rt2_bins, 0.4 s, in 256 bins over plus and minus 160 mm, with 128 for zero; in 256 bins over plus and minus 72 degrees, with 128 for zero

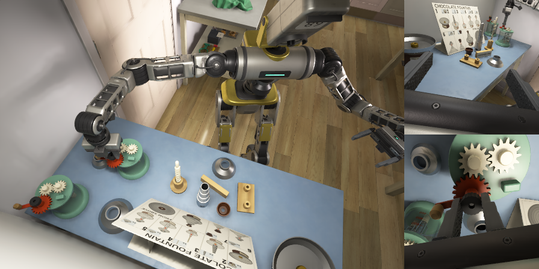R 345 -613 178, 0 0 -100, 4 100 0, 28. L 393 307 236, 27 -96 -7, -96 -26 -8, 110. Base. Camera 721 -334 926, -52 6 -85, 6 100 4

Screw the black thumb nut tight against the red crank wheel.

0 128 128 128 128 128 128 155 128 128 128 128 128 128 0 128 128 128
